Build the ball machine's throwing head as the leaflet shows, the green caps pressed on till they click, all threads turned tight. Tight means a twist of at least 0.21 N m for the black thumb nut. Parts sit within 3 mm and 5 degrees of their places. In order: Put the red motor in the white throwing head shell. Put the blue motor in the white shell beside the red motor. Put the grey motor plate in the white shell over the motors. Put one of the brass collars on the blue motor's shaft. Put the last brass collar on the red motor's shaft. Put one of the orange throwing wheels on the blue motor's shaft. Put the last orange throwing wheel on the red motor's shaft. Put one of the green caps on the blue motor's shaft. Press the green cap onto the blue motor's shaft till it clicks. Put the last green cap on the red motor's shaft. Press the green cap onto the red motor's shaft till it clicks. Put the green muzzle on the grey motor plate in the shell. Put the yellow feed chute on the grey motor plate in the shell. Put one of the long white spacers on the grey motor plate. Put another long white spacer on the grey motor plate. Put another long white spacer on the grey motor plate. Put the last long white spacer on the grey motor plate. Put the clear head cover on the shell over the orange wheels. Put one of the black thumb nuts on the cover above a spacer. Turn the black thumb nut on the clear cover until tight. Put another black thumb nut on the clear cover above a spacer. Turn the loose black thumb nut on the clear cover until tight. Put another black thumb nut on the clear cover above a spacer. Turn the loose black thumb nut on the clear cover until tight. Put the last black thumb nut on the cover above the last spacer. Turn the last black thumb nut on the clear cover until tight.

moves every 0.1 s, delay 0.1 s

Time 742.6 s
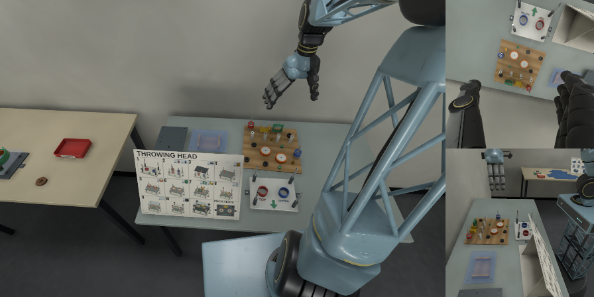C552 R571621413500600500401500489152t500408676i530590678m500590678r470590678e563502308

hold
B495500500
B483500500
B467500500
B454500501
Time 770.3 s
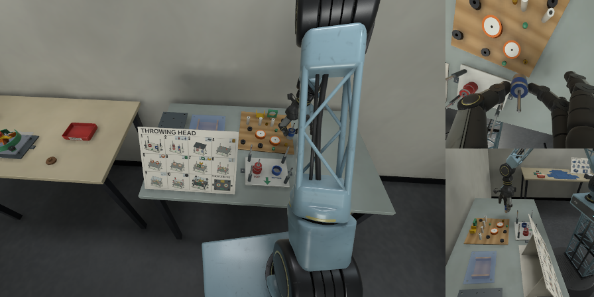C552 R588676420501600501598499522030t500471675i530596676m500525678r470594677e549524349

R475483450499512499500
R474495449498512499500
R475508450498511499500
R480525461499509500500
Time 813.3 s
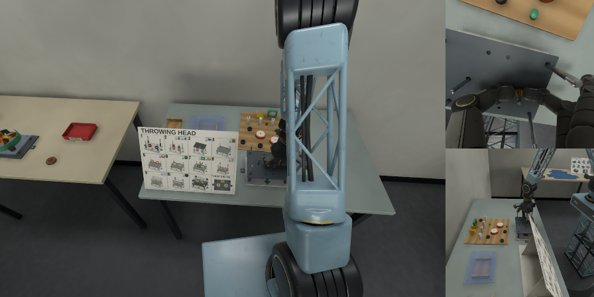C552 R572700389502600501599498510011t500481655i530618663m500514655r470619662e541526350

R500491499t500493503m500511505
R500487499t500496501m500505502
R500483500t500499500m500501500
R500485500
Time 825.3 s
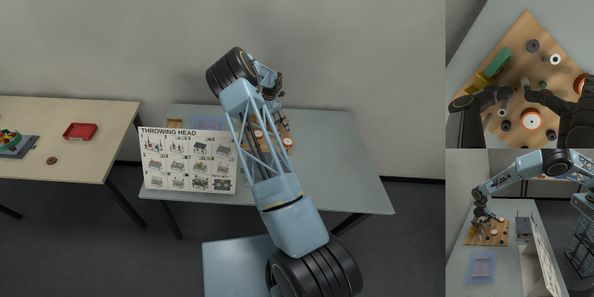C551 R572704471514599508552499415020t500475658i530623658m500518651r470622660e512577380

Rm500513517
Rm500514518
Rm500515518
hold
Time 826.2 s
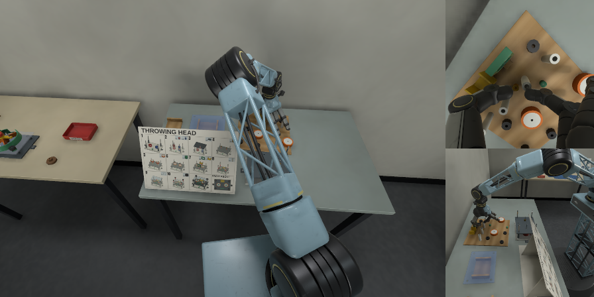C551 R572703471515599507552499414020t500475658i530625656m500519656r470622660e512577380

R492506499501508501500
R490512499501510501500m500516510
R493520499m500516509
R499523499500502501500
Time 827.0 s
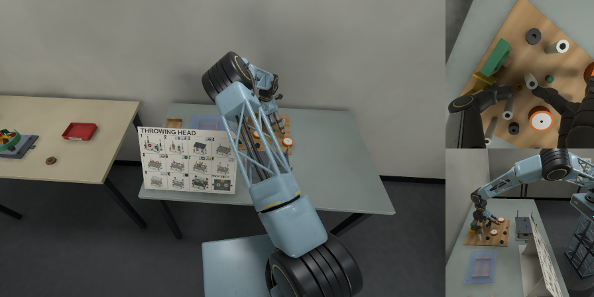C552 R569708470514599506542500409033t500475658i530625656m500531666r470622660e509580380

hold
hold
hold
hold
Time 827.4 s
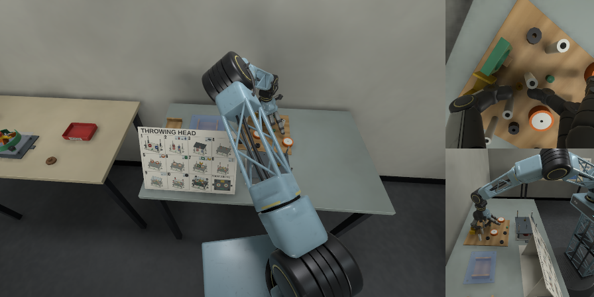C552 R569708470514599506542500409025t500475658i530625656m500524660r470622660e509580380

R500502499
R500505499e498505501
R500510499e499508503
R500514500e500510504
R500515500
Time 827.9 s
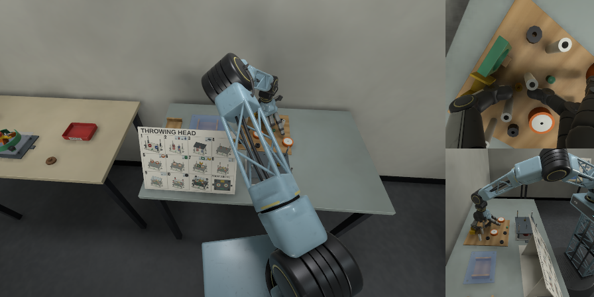C552 R569711470514599506542500409025t500475658i530625656m500524660r470622660e509582380

R500513500
R500507500r500506495
Rt500498500i500499501m500498500r500502498
Rt500501499i500496504m500494498r500499501
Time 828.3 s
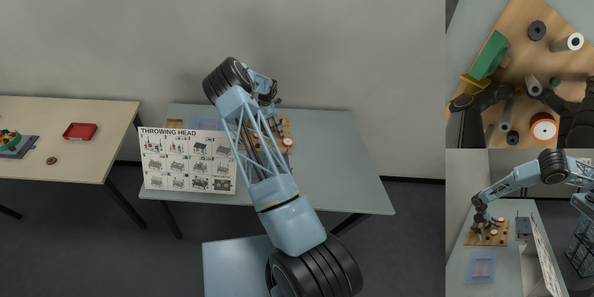C552 R569715470514599506542499409024t500476658i530625656m500523660r470623658e509585381

Rt500504498i500493506m500489496r500493506
Rt500505498i500493506m500490496
R501501500t500505499i500492506m500492497r500492507
R501498500t500504500i500492506m500496500
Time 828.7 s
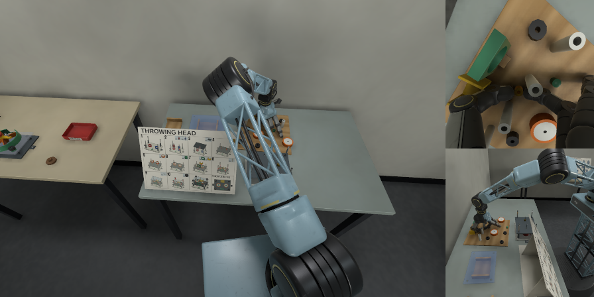C552 R569715470514599506542499409013t500478656i530619661m500515656r470625657e509585381

Rt500504500i500492506m500496500
Rt500505499i500492505m500495499r500492507
Rt500506498i500492505m500494498r500491507
Ri500492505m500493498r500490507
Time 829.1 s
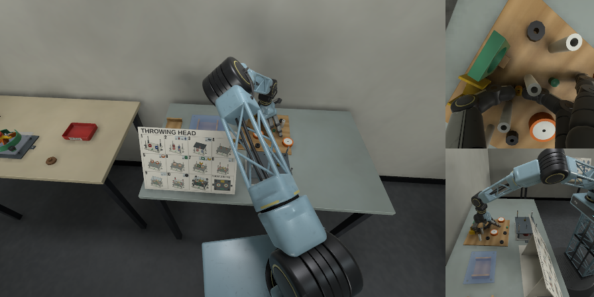C552 R569714470514599505542499409011t500480657i530611668m500514658r470622660e509585381

R499501501i500492505r500489509
R499501501i500492505m500492497r500489508
R499495502t500506498i500492504
R499486501i500494503m500491496
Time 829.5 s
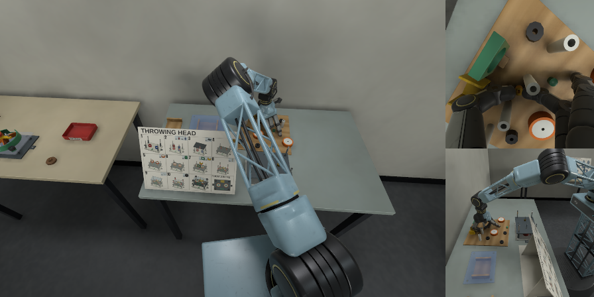C552 R569714470515599504542498409010t500481657i530605672m500514659r470617664e509585381

R499474499502498501500i500496502r500492505
R498465493501494501500i500496502r500494504
R495464481501483501500r500494503
R492468469500472500500
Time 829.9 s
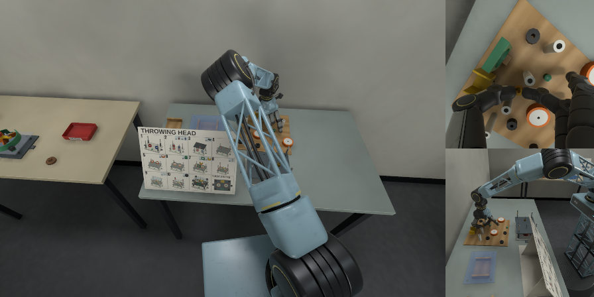C552 R568704469514599506545499411010t500481658i530598675m500514659r470607671e509577378

R491472462500465500500
R491478460499462500500i500498500r500496502
R491482459499462500500r500495503e519450472
R490484458499461499500
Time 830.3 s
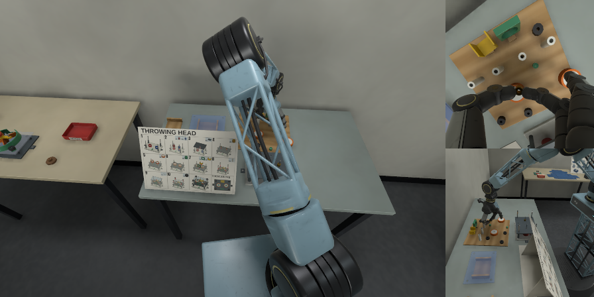C552 R565693454509599512581500441010t500481658i530595676m500514659r470602673e513553367

R489485457499460499500
R490486456499459500500
R491488455499458500500
R490490454499457500500
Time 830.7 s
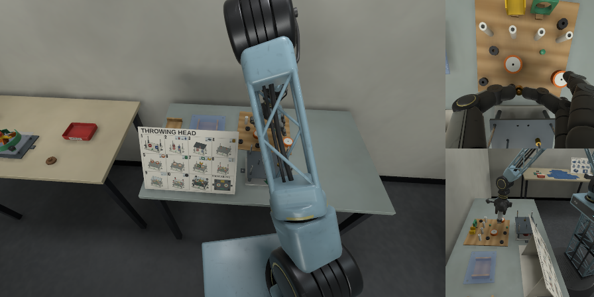C552 R560686436503599515600498496010t500481658i530594676m500514659r470597676e524533354

R489493453499456500500
R489496453499456500500
R490498453499456500500
R489499452499454500500
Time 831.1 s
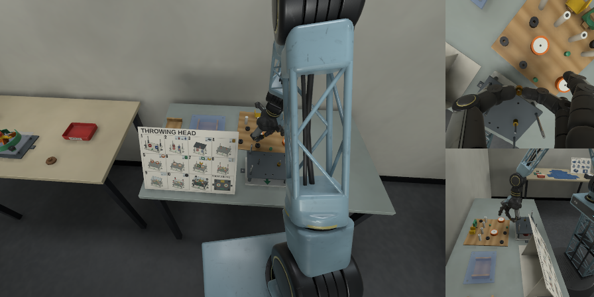C552 R554683414493599514578497563010t500481658i530594676m500514659r470597676e543518340

R489501452499454501500
R490504457499460501500
R492508467499468501500
R495512479499480500500
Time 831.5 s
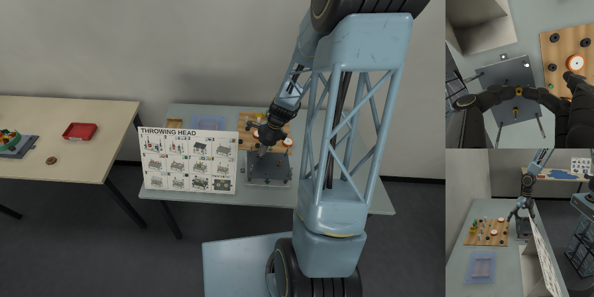C552 R550684397488599508532496595010t500481658i530594676m500514659r470597676e552514335

R498514489499490500500
R499511496
R500506499499499501500
hold
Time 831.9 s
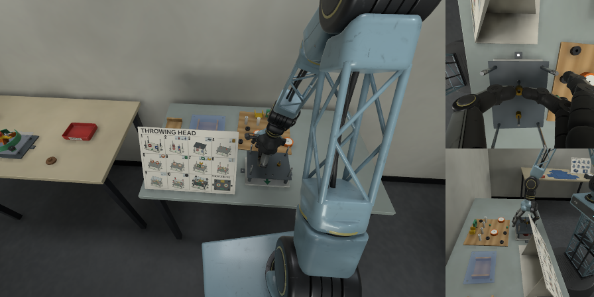C552 R548689391486599505512497599010t500481658i530594676m500514659r470597676e556516337

hold
R500500500
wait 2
R501500500
R502500501500500501500
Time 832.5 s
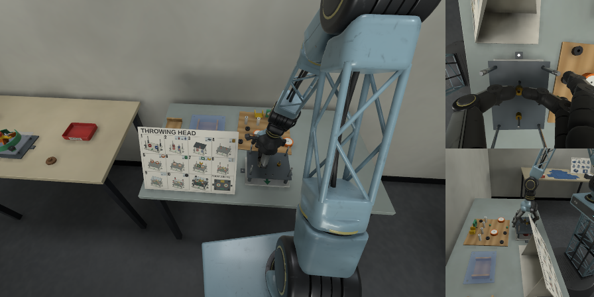C552 R548689391486599504512498599010t500481658i530594676m500514659r470597676e557516338

R501501501
R501502500
R500503500
R500504500
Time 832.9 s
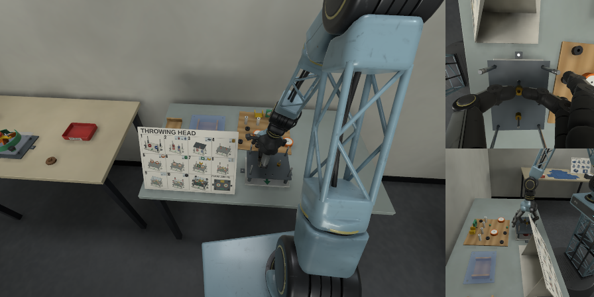C552 R549690391485599504512498599010t500481658i530594676m500514659r470597676e558517338

R500504500
R500504500
hold
hold
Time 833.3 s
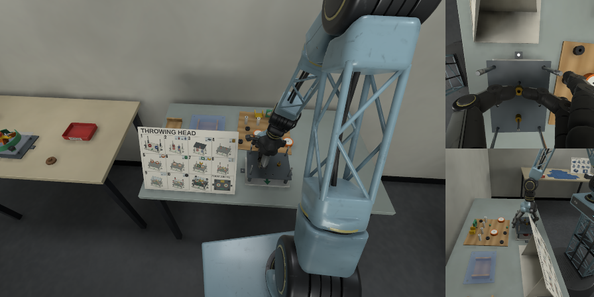C552 R549691391485599504512498599010t500481658i530594676m500514659r470597676e558518340

hold
hold
hold
R500503500
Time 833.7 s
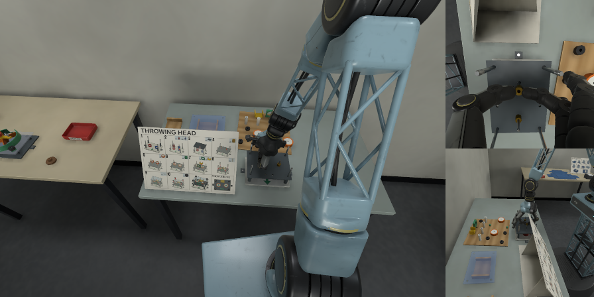C552 R549692391485599504512498599010t500481658i530594676m500514659r470597676e559518340

R500508500
R500513500
R500516500
R500515500
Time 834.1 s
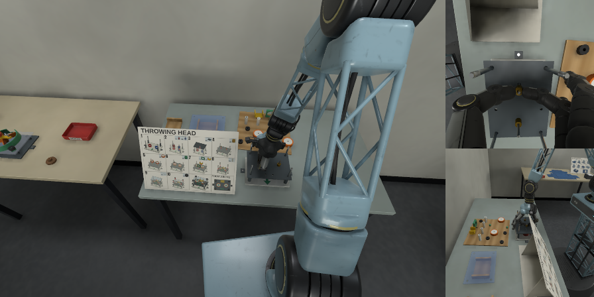C552 R549696391485599504512498599010t500481658i530594676m500514659r470597676e560521344

R500512500
R500507500
R500504500
hold
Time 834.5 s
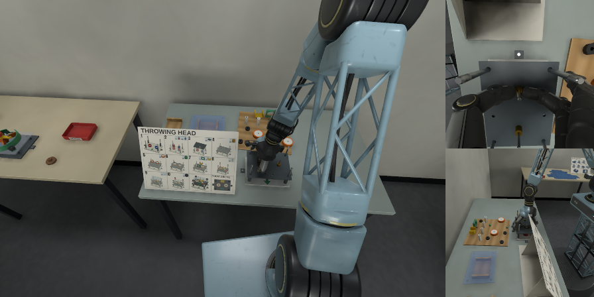C552 R549700391485599504512498599009t500481657i530594676m500514659r470597676e561523347

hold
Rt500504499m500493497r500500499
Rt500501500m500497499r500500499
Rt500499500m500500501r500501500
Rm500501500r500501500
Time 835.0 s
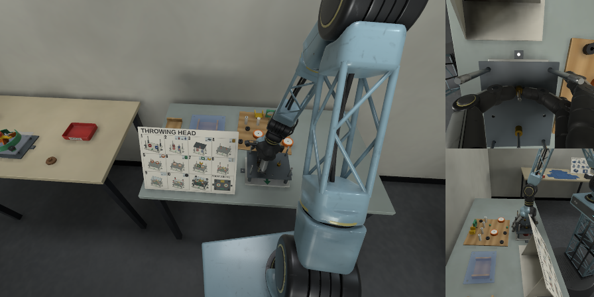C552 R549700391485599504512498599010t500481657i530594676m500514659r470596676e561523347

Rt500499500
Rt500498500m500501499
Rt500496501i500502499m500503500r500501499
Rt500493501i500512495m500508500r500510494
Rt500492502i500517491m500509501r500517490
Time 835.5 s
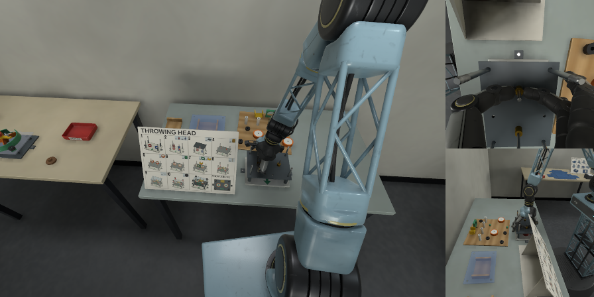C552 R549700391485599504512498599013t500480656i530594676m500516659r470597676e561524347

Rt500492502i500520488m500509501r500516490
Rt500493503i500516489m500506502r500516489
Rt500494503i500513490r500512490
Rt500495503i500510493r500509492
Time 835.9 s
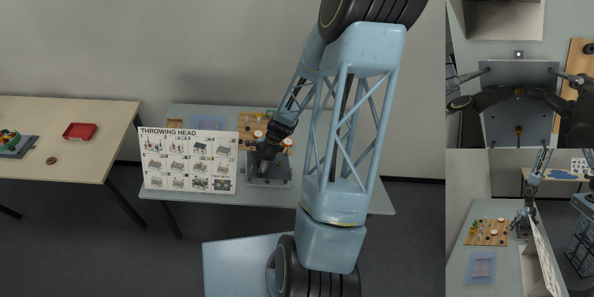C552 R549700391485599504512498599027t500474656i530614665m500525659r470615665e561523347

Rt500500502i500507494m500499501r500506495
Rt500505500i500502499m500496499r500501499
Rt500509497i500494505m500488495r500495505
Rt500513495i500493506m500482491r500493506
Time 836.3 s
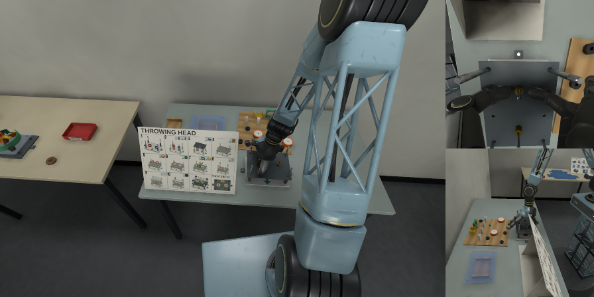C552 R549700391485599504512498599028t500474657i530624657m500524660r470625657e561523347

R500500500i500492506r500492506
R500497500t500495503i500505495m500508505r500504496
R500493500t500492504m500511506r500505495
R501489500t500491504m500512506r500508494
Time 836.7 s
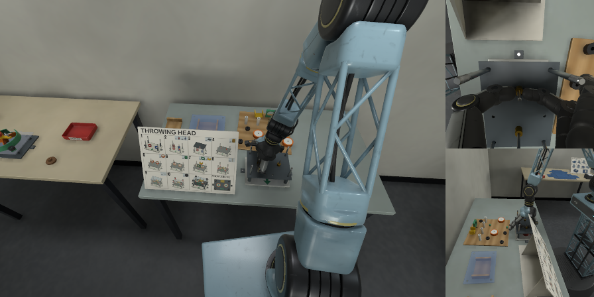C552 R549700391485599504512498599011t500481655i530617663m500515656r470614666e561523347

R501485499t500496501m500505502
R500483499t500499500m500501500r500505496
R499488500t500501499m500498499r500505495
R500496500499500500500t500501500
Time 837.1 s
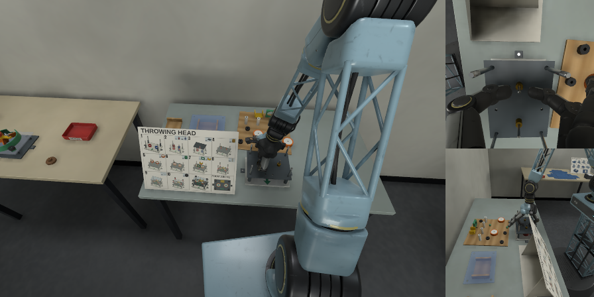C552 R549694391485599504512497599028t500474658i530624657m500525661r470621661e560519342

hold
Rr500503497
R500499500t500498500m500502500r500503497
R500493500t500494500m500505500r500503497
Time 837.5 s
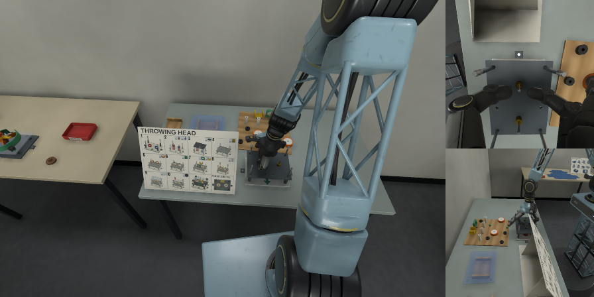C552 R549693391485599504512498599026t500474658i530624657m500523660r470620661e559519341

R500484500t500491500m500509500
R500473501t500489502m500511502r500503497
R503467504500502499500t500488507m500512507r500506494
R516472516499507498500t500489511m500512512
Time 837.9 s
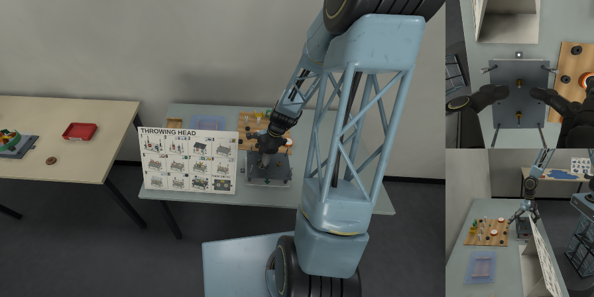C552 R549687391485599504512498599040t500467658i530624657m500531661r470618663e557515336

R529482528499514497500t500489514m500509513
R538498537498517497500m500507510
R540509540498518497500
R541515540498519496500m500501502e495523535
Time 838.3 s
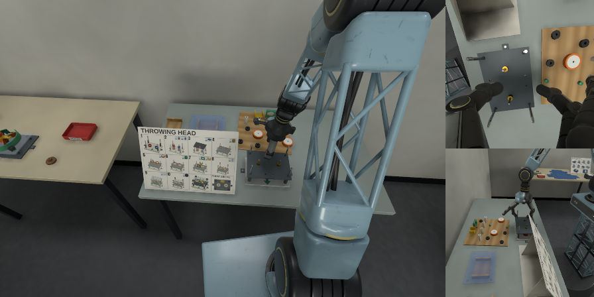C552 R562679403489599504532499595069t500453673i530624657m500545676r470619662e555516338

R541516540498519496500
R540515540498519496500
R541516541498519496500
R540518540498519496500t500500499
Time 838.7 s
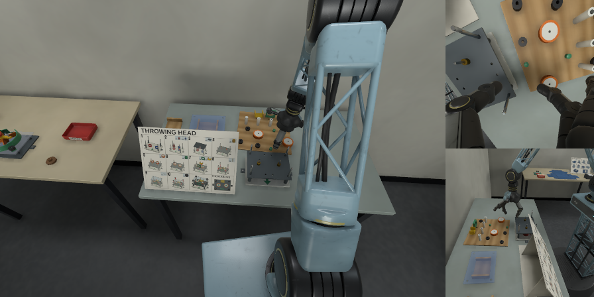C552 R579686420495600503557501582070t500452674i530624657m500546677r470619662e554528353

R538521537498517496500t500499500
R529526528499513497500t500499500
R518529517500508498500
R508526508501504499500
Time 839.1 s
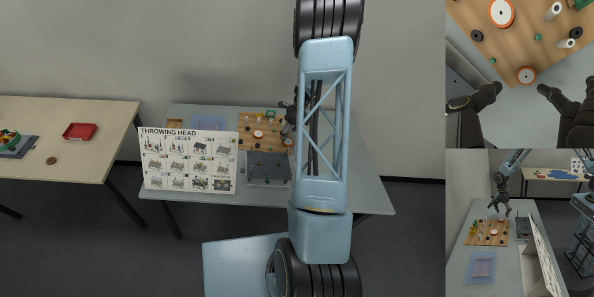C552 R593694433499600500573501569070t500452674i530624657m500546677r470619662e555539364

R502520503
R500512500
R500507499
R500502500500500500500
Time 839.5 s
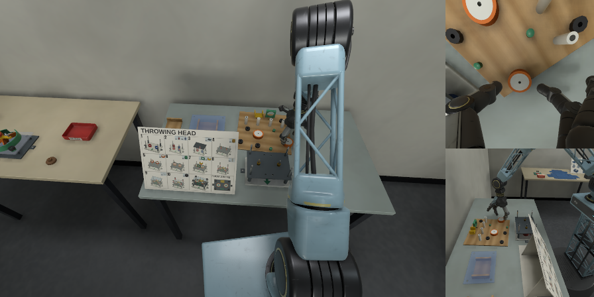C552 R595702435500600500575500566070t500452674i530624657m500546677r470619662e556546369

hold
R500500500
hold
hold
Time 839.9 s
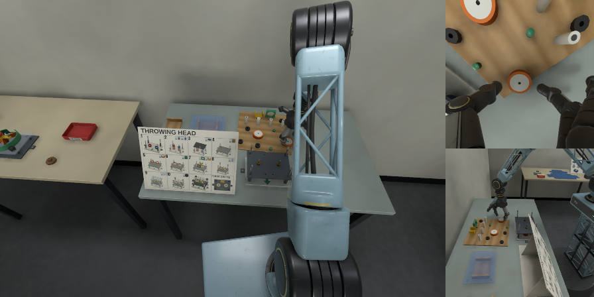C552 R595703435500600500575500566070t500452674i530624657m500546677r470619662e557546369

hold
R500502499
R501504499
R501510499
R501515499
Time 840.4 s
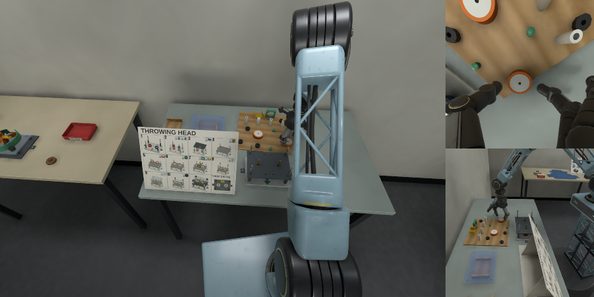C552 R595704435500600500575500566070t500452674i530624657m500546677r470619662e557547370

R500516499
R500512500
R500506500
hold
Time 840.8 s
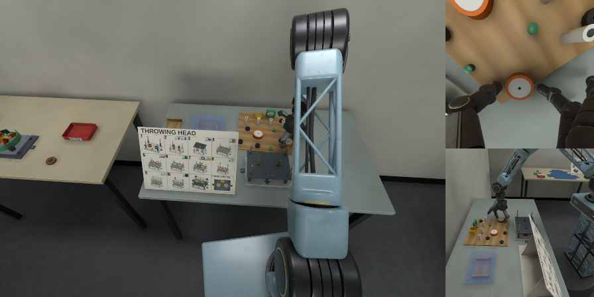C552 R595710434500600500575500566070t500452674i530624657m500546677r470619662e558550372

hold
hold
R500501500t500504495m500496495
R500503500t500505493m500495493
R500504500t500505493m500495493
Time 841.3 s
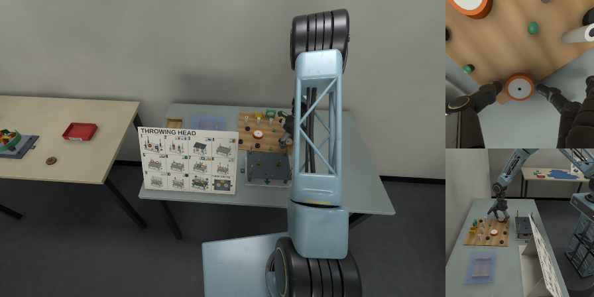C552 R595711434500600500575500566066t500454672i530624657m500543674r470619662e558551372

R500503500t500504493m500496493
R500503500t500504494m500496493
R500503500m500496492
Rt500501499m500501500
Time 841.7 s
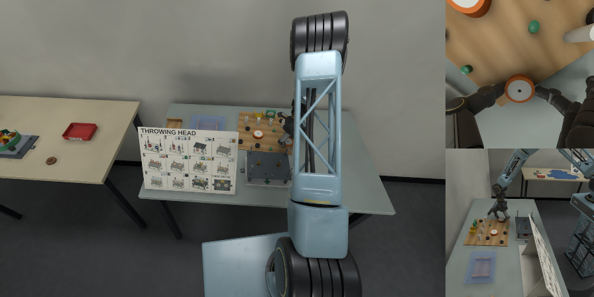C552 R595712434500600500575500566055t500460664i530624657m500538665r470619662e558552373

R500499500t500500505i500499501m500495501r500504496
R500492500t500503505i500496503m500490501r500501499
R499484499500501500500t500506503i500493506m500485497r500496503
R497473494500503500500t500508500i500492506m500488497r500494504
